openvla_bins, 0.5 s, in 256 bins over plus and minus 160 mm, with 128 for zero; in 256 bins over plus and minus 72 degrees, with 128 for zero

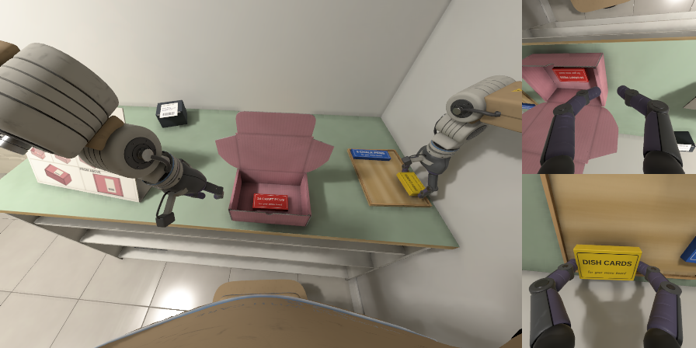R 525 26 602, 17 61 77, -2 -78 62, 84, tips 0 -53 146, 0 48 146. L -132 54 436, 19 37 91, -98 1 20, 24, tips 0 21 146, 0 -20 147. Base. Head -2 51. Camera 524, 0 -63 -78

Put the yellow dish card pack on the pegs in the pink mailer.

118 103 89 128 127 125 139 128 130 127 128 126 127 128 128 128 128 128 128 49 128 128 128 128 128 128 128 128 128 128 128
